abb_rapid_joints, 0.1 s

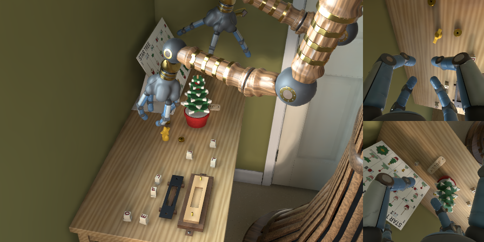R joints -10 -1 4 114 -6 -99 -97, 579 -217 291, 25 -8 -97, -18 98 -13, 59, tips 0 -39 178, 146 0 158, 0 40 179, -146 0 157. L joints -20 7 8 86 -8 -78 63, 660 143 163, 28 6 -96, -60 -77 -22, 55, tips 0 38 179, 38 0 179, 0 -37 179, -37 0 179. Torso joints 716. Base. Camera 69 1177 1034, 34 -72 -60, -91 -42 0
T_ROB_R: MoveAbsJ [-10.2,-1.3,3.8,113.8,-6.1,-98.6,-96.7], vmax, fine, tool0;
T_ROB_R: g_MoveTo 59.3;
T_ROB_R: Set_thumb [0.0,-39.2,178.5];
T_ROB_R: Set_index [145.6,0.0,157.8];
T_ROB_R: Set_middle [-0.2,39.7,178.8];
T_ROB_R: Set_ring [-146.0,-0.1,157.3];
T_ROB_L: MoveAbsJ [-20.1,7.3,8.2,85.8,-7.7,-77.9,63.1], vmax, fine, tool0;
T_ROB_L: g_MoveTo 55.4;
T_ROB_L: Set_thumb [0.0,37.8,178.8];
T_ROB_L: Set_index [37.8,0.0,178.9];
T_ROB_L: Set_middle [-0.4,-37.1,178.8];
T_ROB_L: Set_ring [-37.4,0.1,178.7];
Set_torso [716.3];
Set_base [0.0,0.0,0.0];

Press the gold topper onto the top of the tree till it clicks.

T_ROB_R: MoveAbsJ [-7.6,-6.4,6.4,117.1,-6.8,-90.5,-100.3], vmax, fine, tool0;
T_ROB_R: g_MoveTo 59.6;
T_ROB_R: Set_thumb [0.0,-39.3,178.5];
T_ROB_R: Set_index [145.0,0.0,158.6];
T_ROB_R: Set_middle [-0.2,40.2,178.9];
T_ROB_L: MoveAbsJ [-21.6,13.0,7.9,76.0,-6.1,-81.2,69.6], vmax, fine, tool0;
T_ROB_L: g_MoveTo 55.8;
T_ROB_L: Set_thumb [0.0,37.6,179.1];
T_ROB_L: Set_index [37.2,0.0,178.9];
T_ROB_L: Set_middle [-0.4,-37.4,178.9];
T_ROB_L: Set_ring [-37.7,0.0,178.8];
Set_base [0.1,0.1,0.0];
